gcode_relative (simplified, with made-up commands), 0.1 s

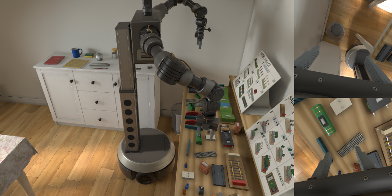R 376 -586 915, -1 1 -100, 92 -38 -1, 57. L 481 439 1060, 0 0 -100, 0 -100 0, 110. Base. Camera 134 -1453 1716, -6 84 -54, 100 5 -3

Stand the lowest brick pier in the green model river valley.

T1 G91 G1 X-3.6 Y-23.9 Z-4.3 A0.0 B-0.4 C-4.4 S57.3
